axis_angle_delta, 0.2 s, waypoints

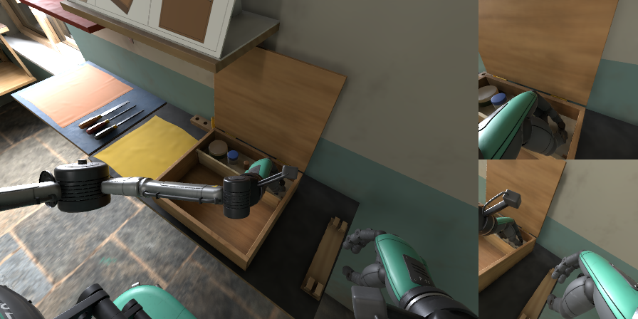R 472 -334 154, 9 28 -96, 97 17 15, 26, tips 15 26 124, 24 67 126, 7 67 125, -10 40 66, -21 39 59. L 599 -143 61, 41 -45 -79, -76 -65 -3, 2, tips 15 -34 124, 16 -58 125, 7 -45 63, -11 -42 56, -22 -42 51. Base. Camera 262 -227 566, 52 34 -78, 57 -82 3

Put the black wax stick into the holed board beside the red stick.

right position: 0.0 0.0 0.0; rotation: -0.19 0.21 -0.96 0.3; gripper: 2.6; thumb: 0.0 0.0 0.0; index: 0.1 0.0 0.0; middle: 0.0 0.0 0.0; ring: 0.0 0.0 0.0; little: 0.0 0.0 -0.1
left position: 0.0 0.1 0.0; rotation: -0.81 0.54 -0.24 0.1; gripper: 0.4; thumb: 0.0 0.1 0.0; index: 0.0 -0.1 0.0; middle: 0.0 0.0 0.0; ring: 0.1 0.1 0.1; little: 0.1 0.0 0.1
base: 0.0 0.0 0.0
